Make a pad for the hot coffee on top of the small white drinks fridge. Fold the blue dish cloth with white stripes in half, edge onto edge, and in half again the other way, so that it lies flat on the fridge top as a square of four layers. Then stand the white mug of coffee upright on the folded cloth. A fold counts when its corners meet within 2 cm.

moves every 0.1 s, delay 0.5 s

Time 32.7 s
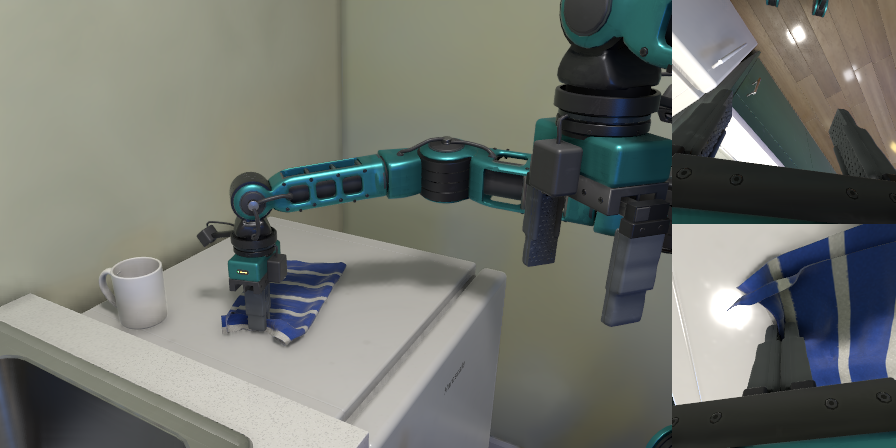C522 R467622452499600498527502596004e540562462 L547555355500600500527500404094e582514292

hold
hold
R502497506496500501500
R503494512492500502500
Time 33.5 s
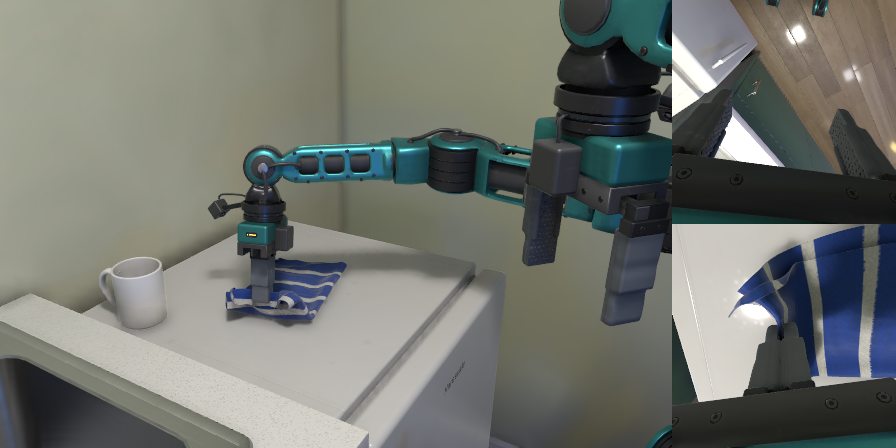C522 R468615458495598481526520594004e544561468 L547555355500600500527500404094e582514292

R510498536497500501500
R510505535504500500500
R510509534508500499500
R510511534510501498500
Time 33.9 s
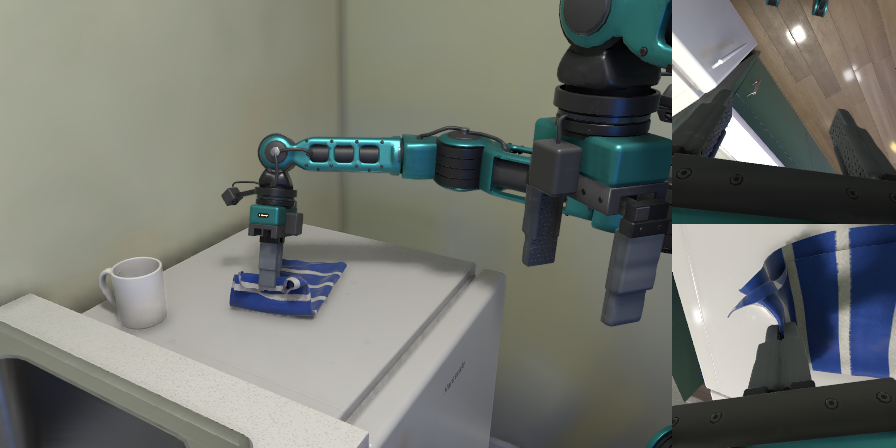C522 R470611466489593465525536590004e549562473 L547555355500600500527500404094e582514291

R507510527509501498500
R505507519507500499500
R503503510504500500500
R501501504
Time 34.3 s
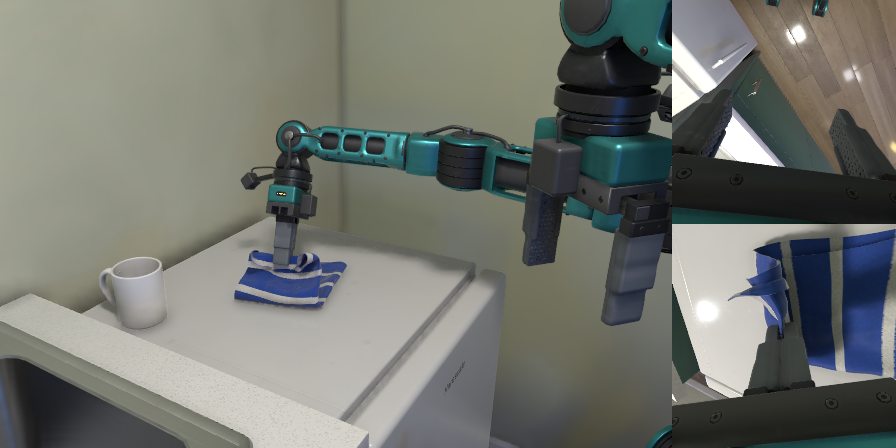C522 R475610481487591460524542588004e550562475 L547555355500600500527500404094e582514292

hold
hold
hold
hold
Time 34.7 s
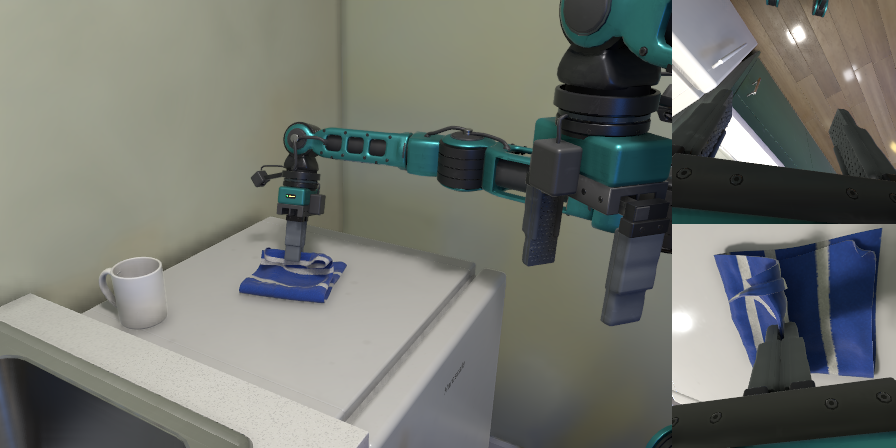C522 R479614493489595472525530592004e550562475 L547555355500600500527500404094e582514292

R500505502505500498500
R501510506509500496500
R502514509513500495500
R502516510515500494500
R502514509513500495500
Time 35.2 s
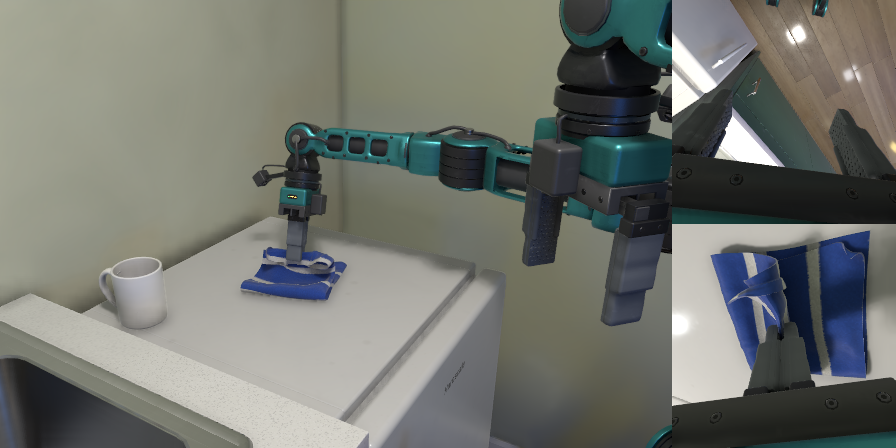C522 R479614494488596473525529592004e551562475 L547555355500600500527500404094e582514292

R501510506510500496500
R501505504
hold
R500503502501500500500
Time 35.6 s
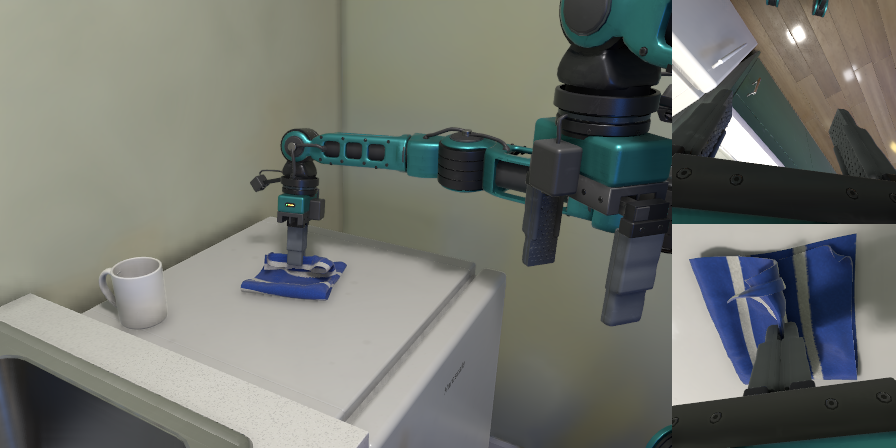C522 R479618496494599485527516595004e550563475 L547555355500600500527500404094e582514292

hold
hold
R500503501500500500520
hold
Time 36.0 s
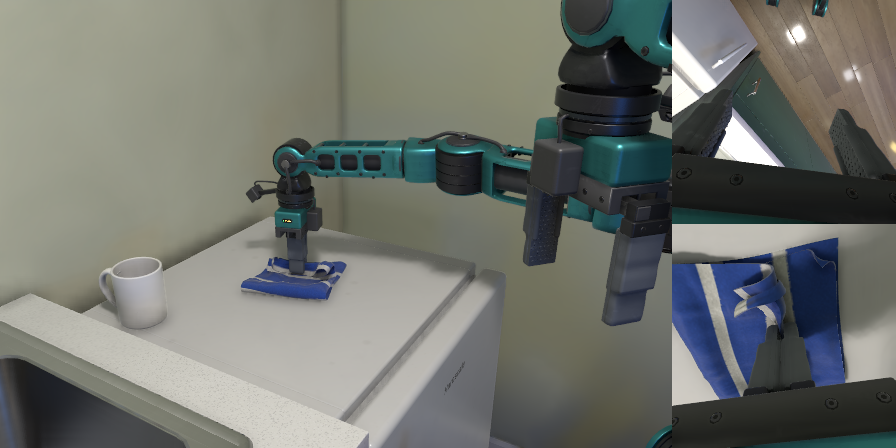C522 R480622498500600499527501596004e549563473 L547555355500600500527500404094e582514292

R500502501
hold
hold
hold
hold
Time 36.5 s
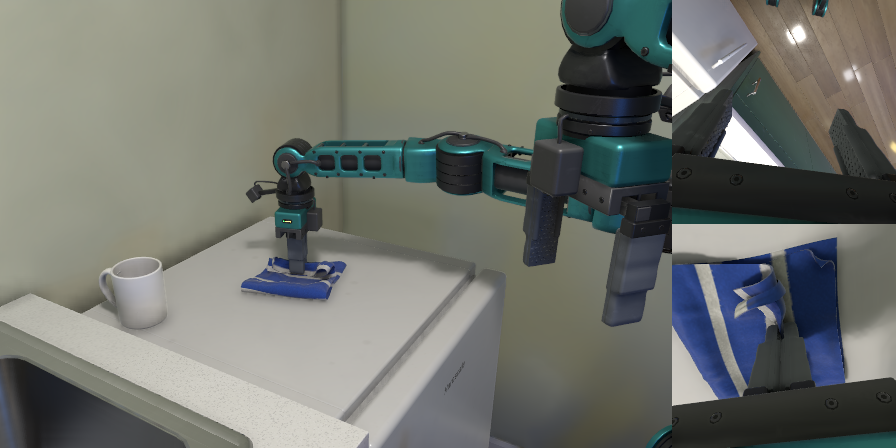C522 R480622499500600500527500596004e549563474 L547555355500600500527500404094e582514291

hold
hold
hold
hold
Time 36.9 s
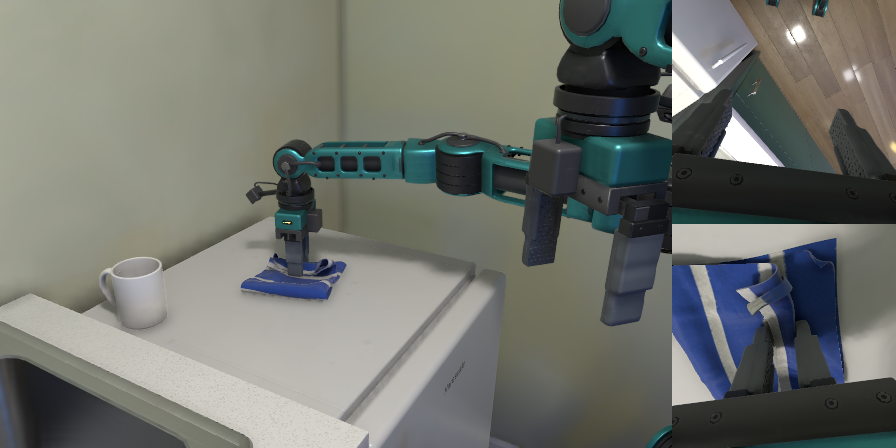C522 R480622499500600500527500596024e549564474 L547555355500600500527500404094e582514292

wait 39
R500499500500499500508
R500491500500496500500
R500483500500491500520
R500479499500484500500
R499480497500478500517
R498487493500470500500
R497495490500464500514
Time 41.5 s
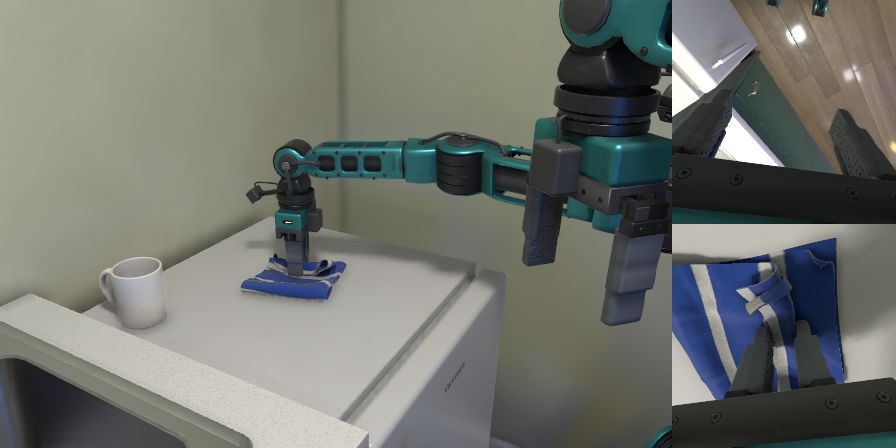C522 R480622499500600500526500596024e549563474 L547555355500600500527500404094e582514292

R498500490500462499500
R498500490500461499514
R497500489500460500500
R497500489500461500513
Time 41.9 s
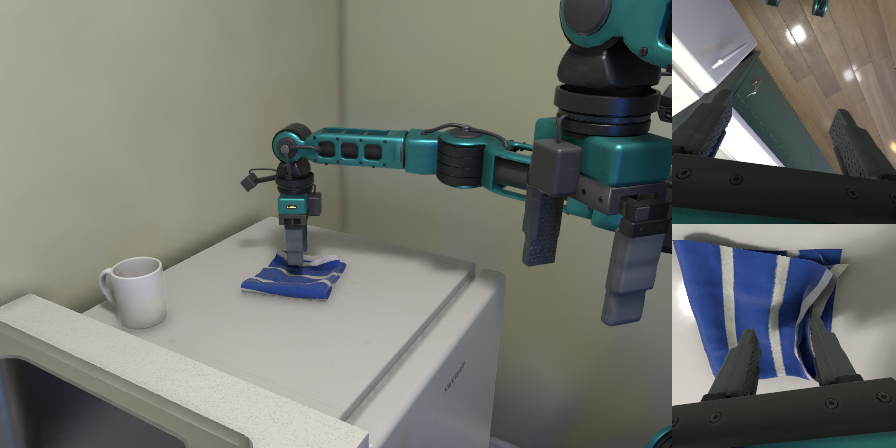C522 R480614498500600500504500600053e549560474 L547555355500600500527500404094e582514292

R498500490500462500500
R498499490499464500507e499495499
R498499493499472500500e498496498
R498499495500481500500
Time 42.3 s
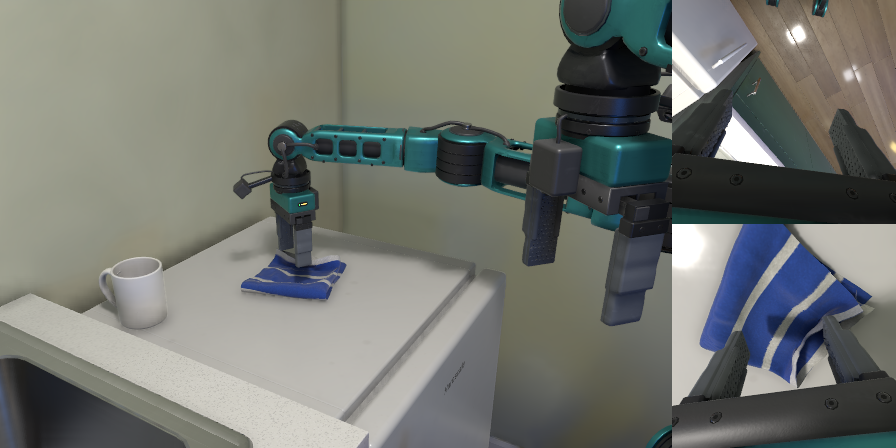C522 R479613494500600500449500586076e549560473 L547555355500600500527500404094e582514292

R499501498500490500500
R500500499
hold
R500500500500500500500
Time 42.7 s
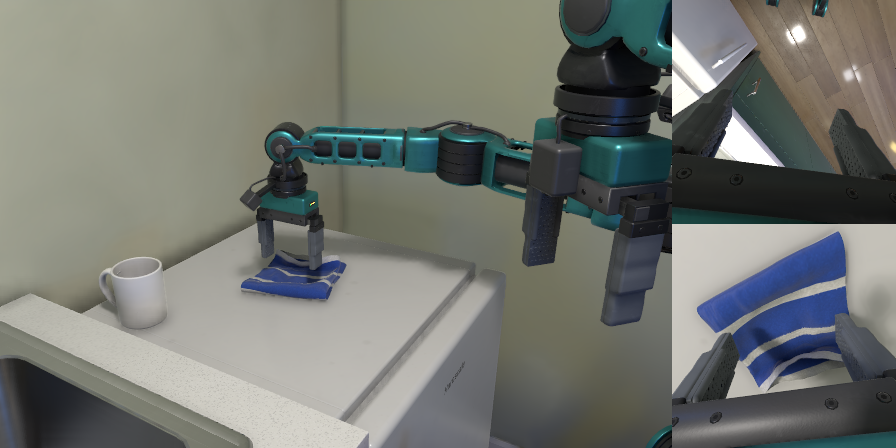C522 R478613490500600500410500544094e549559473 L547555355500600500527500404094e582514292

hold
R500500501500501500500
R499500503501507501500
R497500507501515503493
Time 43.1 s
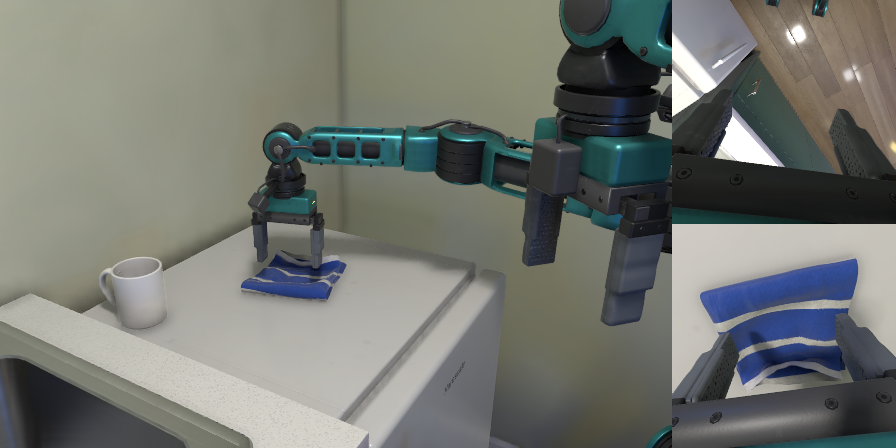C522 R477612488500600500404500527094e549559473 L547555355500600500527500404094e582514292

R496501512500524504500
R495501515499531505489
R494501516499534506500
R494500516499535506495
R494500517498535506500
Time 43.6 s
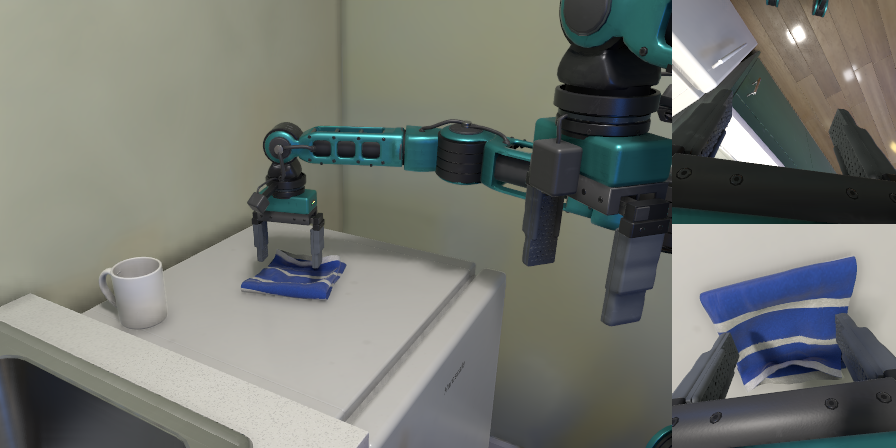C522 R477612489500600500405499531094e549559473 L547555355500600500527500404094e582514292

R494501517498535506495
R494501516497535507500
R493501516496534507495
R494500517495533507500
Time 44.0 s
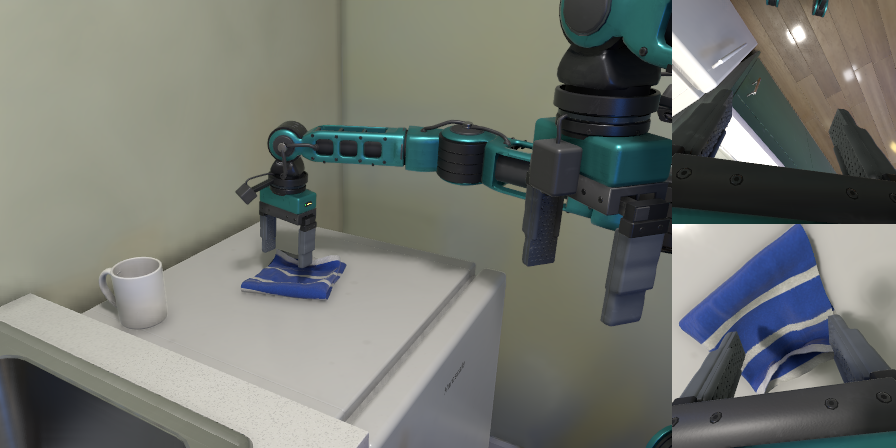C522 R475613495493600502427493568081e550560474 L547555355500600500527500404094e582514292

R494500514495531507500
R496500512496525505500
R497501509497518503500
R498501504498509502500
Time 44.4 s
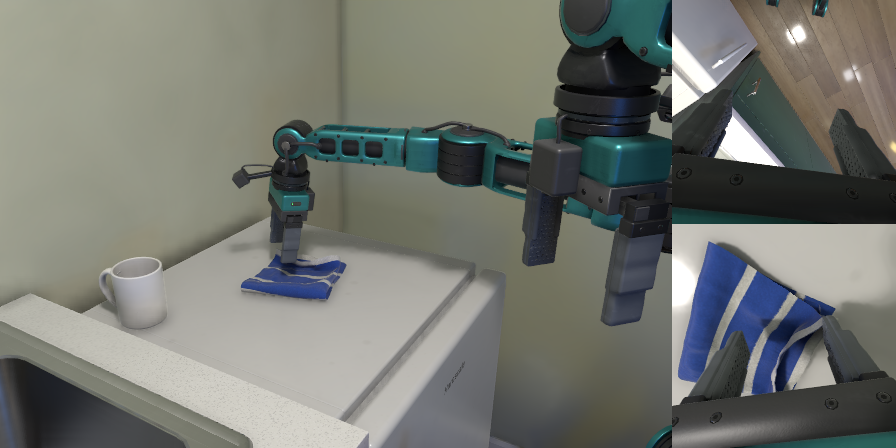C522 R472613502484599504473492596071e550560474 L547555355500600500527500404094e582514292

R499500501500502501497
hold
hold
R500500500500500500500
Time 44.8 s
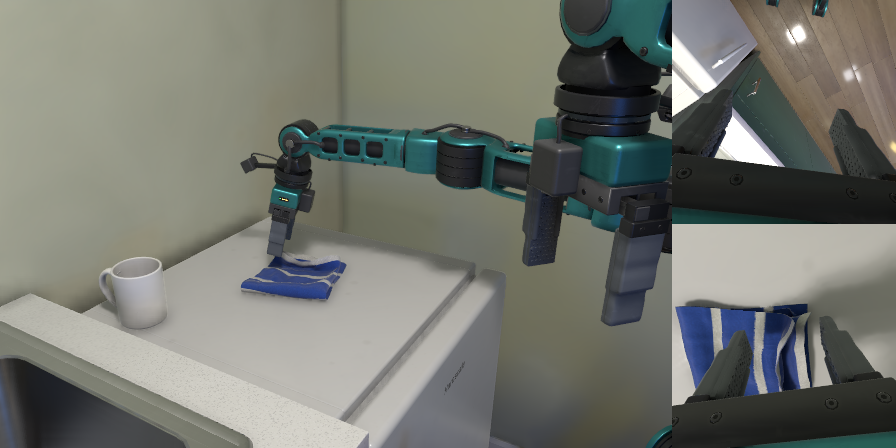C522 R470613509477597506519498598066e549561473 L547555355500600500527500404094e582514292

hold
hold
R507506499499500497497
R513512498498500494494
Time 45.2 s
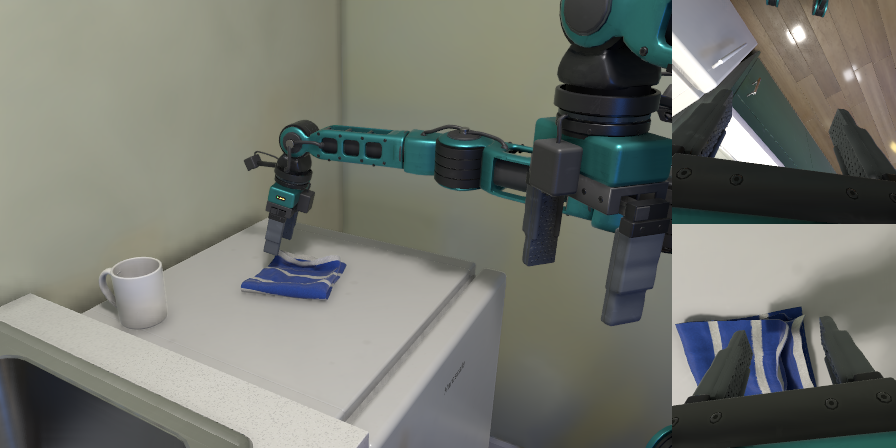C522 R470613510476597507527500596064e549561473 L547555355500600500527500404094e582514292

R512519498499500494500
R508521498499500496491
R504516497499500497500
R500508496499500498489
R498499495
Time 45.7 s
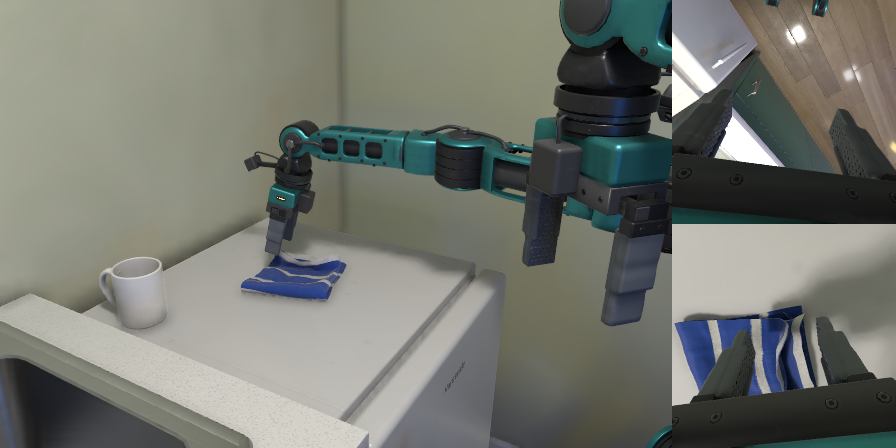C522 R471614509478597506527500596060e549562473 L547555355500600500527500404094e582514292

R498492495500500500487
R497490496
R494492496501500501489
R490495497501500503500
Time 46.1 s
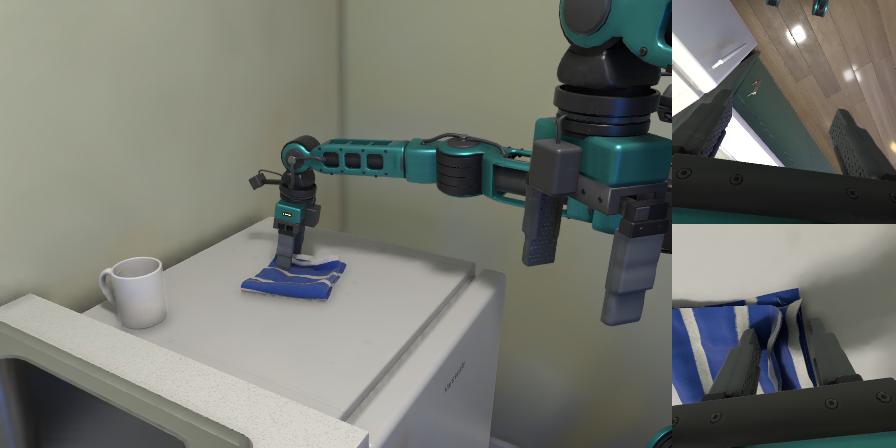C522 R475622508485599504527500596048e549565474 L547555355500600500527500404094e582514292

R488499499501500505496
R487502500501500506500
R488503501502500506500
R492502501501500504500
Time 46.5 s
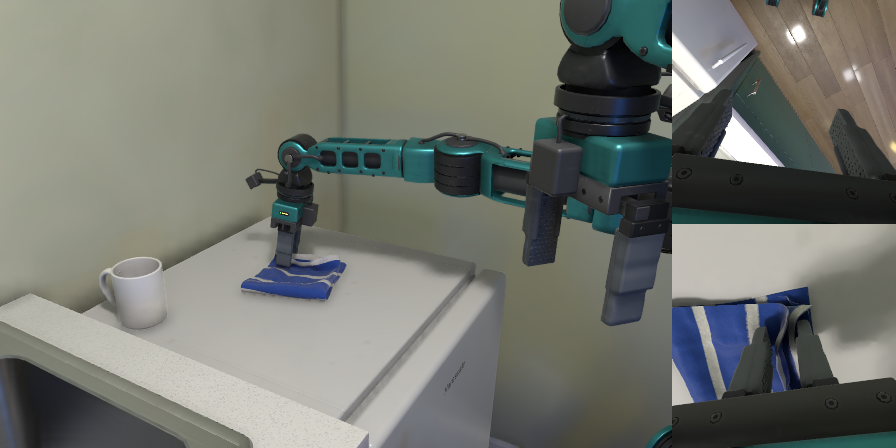C522 R474620507485599504527500596026e548564472 L547555355500600500527500404094e582514292

hold
hold
hold
R501505501501500501505
